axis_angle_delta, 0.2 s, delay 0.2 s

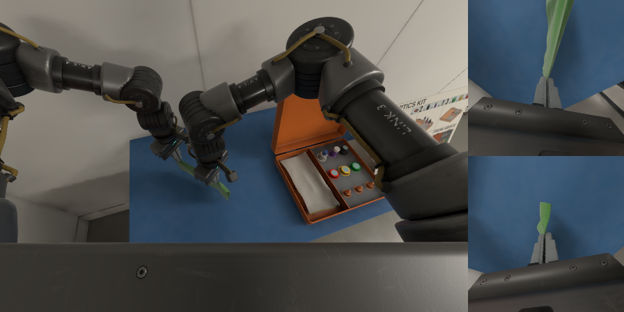R 376 65 153, 0 0 -100, -86 51 0, 2. L 461 206 152, 0 0 -100, -86 51 0, 2. Base. Head 0 57. Camera 120 0 693, 54 0 -84, 0 -100 0

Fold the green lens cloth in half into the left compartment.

right position: 0.0 0.0 0.0; rotation: -0.84 0.55 0.00 0.1; gripper: 0.2
left position: 0.0 0.1 0.0; rotation: 0.80 -0.22 0.56 0.1; gripper: 0.4
